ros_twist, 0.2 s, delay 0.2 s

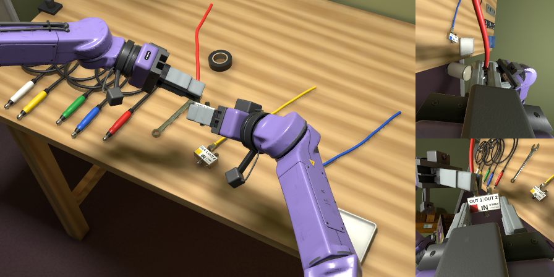R 575 46 1053, 5 91 -40, 61 -35 -71, 54. L 600 91 1075, 38 -82 -43, -3 -48 88, 11. Camera 92 -438 1865, 43 44 -79, 63 -77 -8

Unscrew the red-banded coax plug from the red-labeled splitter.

right_twist: {linear: {x: 0.000, y: 0.000, z: 0.000}, angular: {x: 0.00, y: 0.00, z: 0.00}}
right_gripper: {position: 0.044}
left_twist: {linear: {x: 0.009, y: -0.005, z: 0.007}, angular: {x: 0.83, y: 0.67, z: 0.42}}
left_gripper: {position: 0.008}
